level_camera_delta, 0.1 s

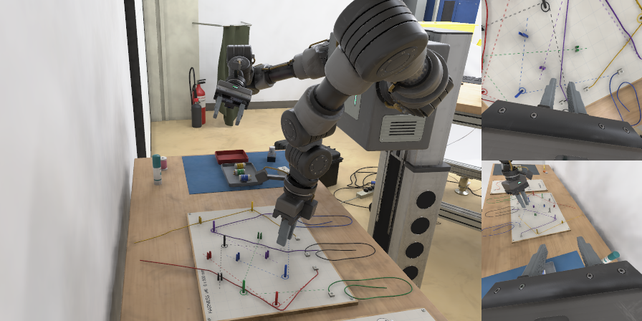R -34 334 1142, -17 51 -84, -96 -30 1, 58. L 111 501 762, -15 98 9, 52 0 86, 22. Camera 548, 1 38 92, 100 -2 0

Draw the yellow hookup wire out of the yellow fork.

R481518459502518491467 L483459483504496509500
